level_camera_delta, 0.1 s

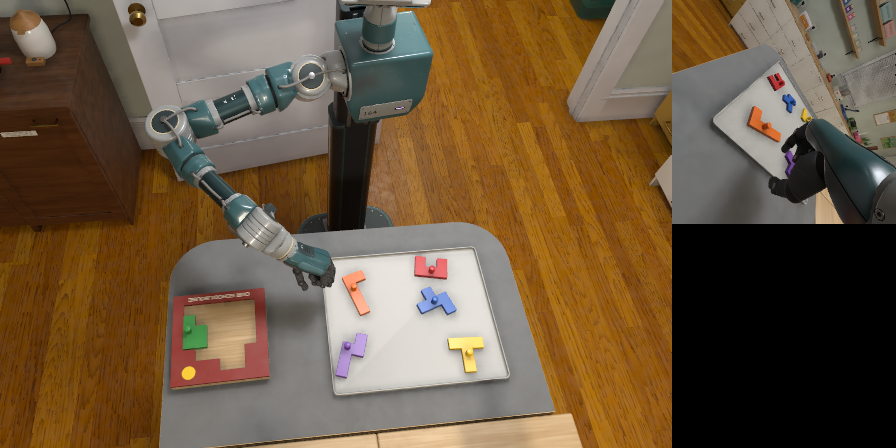R -16 1165 567, 10 94 -32, 99 -6 11, 25, tips 15 19 125, 15 75 125, 6 44 74, -10 40 66, -21 39 60. Base. Camera 1260, 2 85 53, 100 -3 0

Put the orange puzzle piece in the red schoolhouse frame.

R551505516501492500500t500500500i500500500m500500500r500500500l500500500 B500500500
